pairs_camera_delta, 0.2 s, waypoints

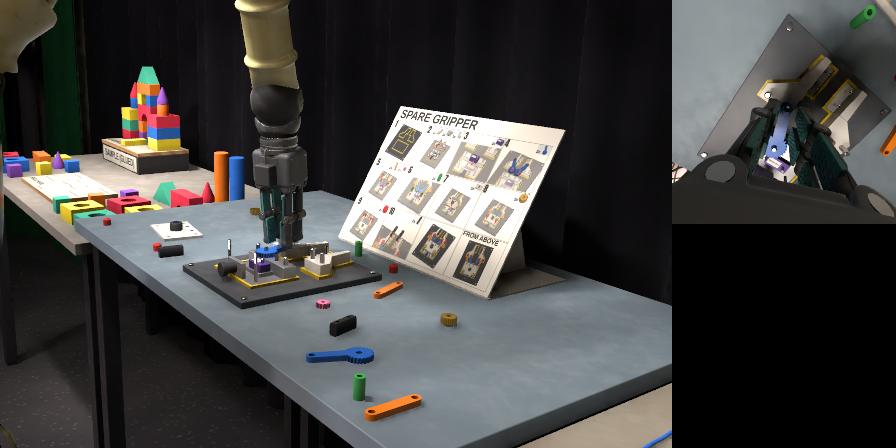R -93 13 1308, 2 95 32, 82 16 -55, 25. Base. Camera 408, 2 -97 -25

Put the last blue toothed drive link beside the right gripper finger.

position x=+3 y=-28 z=-20 rotation rx=+0.1 ry=-4.2 rz=-1.0 grip=-7 | base forward=+0 left=+0 turn_left=+0.0
